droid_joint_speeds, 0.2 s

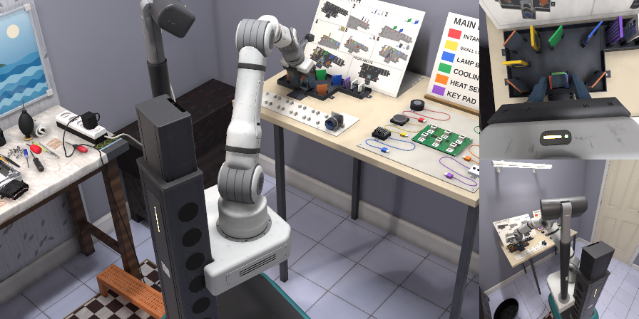R joints -39 24 97 -19 36 38, 569 356 834, 43 11 -90, 25 -97 0, 50. Torso joints 273. Base. Camera -692 -1308 1968, 41 71 -57, 84 -54 -7

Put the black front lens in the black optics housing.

[0.00, -0.02, -0.02, 0.02, 0.04, -0.02, 0.55, 0.000, 0.000, 0.000, 0.00]
